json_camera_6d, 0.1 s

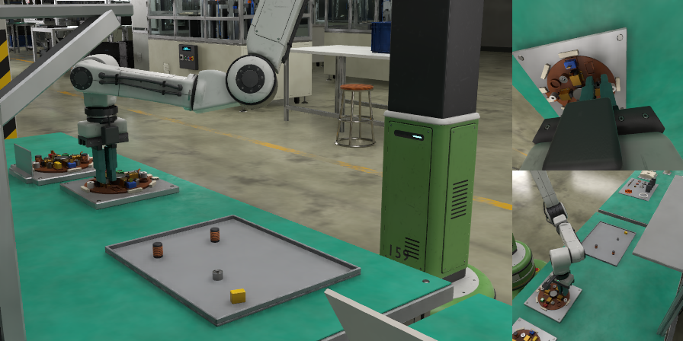R -328 11 1421, 1 97 25, -79 16 -59, 14. Base. Camera 411, -1 -97 -25
{"arm": {"position": [-0.328, 0.011, 1.421], "rotation": [0.610, 0.191, -0.769, -0.792, 0.160, -0.589], "gripper": 0.014}, "base": [0.000, 0.000, 0.000]}

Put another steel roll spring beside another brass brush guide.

{"arm": {"position": [-0.328, 0.016, 1.422], "rotation": [0.610, 0.191, -0.769, -0.792, 0.160, -0.589], "gripper": 0.000}, "base": [0.000, 0.000, 0.000]}
